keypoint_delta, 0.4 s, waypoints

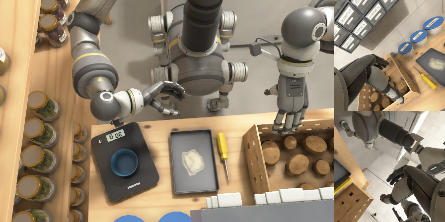R 25 659 275, 90 32 -30, 25 18 95, 36, tips 13 15 104, 18 64 105, 3 64 105, -10 64 102, -23 66 92. L 243 565 218, 0 100 0, -7 0 100, 81, tips 13 10 103, 18 -89 104, 3 -89 105, -11 -90 102, -24 -88 86. Camera 847, -1 93 36, 100 1 0

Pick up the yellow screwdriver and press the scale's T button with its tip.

R597474454407636536444588528t500499500i500500500m500500500r500500500l500500500 L500500500500501499500501499
